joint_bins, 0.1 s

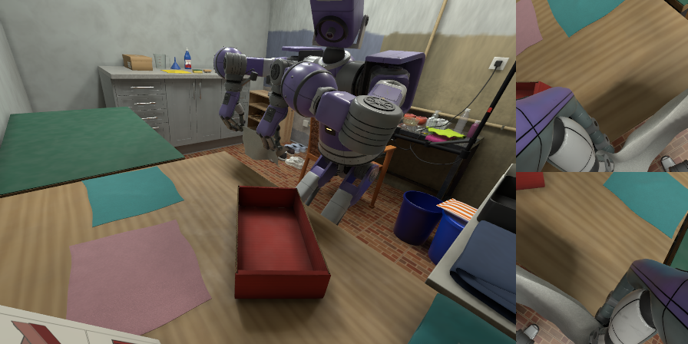R joints 116 65 -82 136 89 -90 65, 337 -177 130, -54 -1 -84, 84 11 -54, 0, tips 14 35 125, 19 49 125, 4 49 126, -13 47 122. L joints 110 29 -76 131 83 -100 103, 323 11 130, -53 -8 -84, -84 -2 54, 0, tips 13 -36 125, 21 -50 126, 5 -51 125, -13 -47 121. Torso joints 374. Base. Camera 811 562 406, -55 -70 -46, -81 58 8

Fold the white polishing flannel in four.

127 130 128 133 130 127 131 0 128 128 128 128 128 128 128 128 128 128 128 128 126 128 128 133 130 128 134 0 128 128 128 128 128 128 128 128 128 128 128 128 128 128 128 128
